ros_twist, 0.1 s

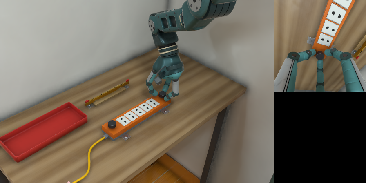R 406 -112 48, 11 -2 -99, 99 -12 11, 31, tips 0 -24 153, 20 12 152, -20 12 152. Base. Camera -174 577 733, 57 -56 -61, -67 -74 5

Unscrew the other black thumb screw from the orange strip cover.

twist: {linear: {x: 0.000, y: 0.000, z: 0.000}, angular: {x: 0.01, y: 0.03, z: -2.15}}
gripper: {position: 0.031}
thumb: {thumb_x: 0.000, thumb_y: 0.000, thumb_z: 0.000}
index: {index_x: 0.000, index_y: 0.000, index_z: 0.000}
middle: {middle_x: 0.000, middle_y: 0.000, middle_z: 0.000}
cmd_vel: {linear: {x: 0.000, y: 0.000}, angular: {z: 0.00}}
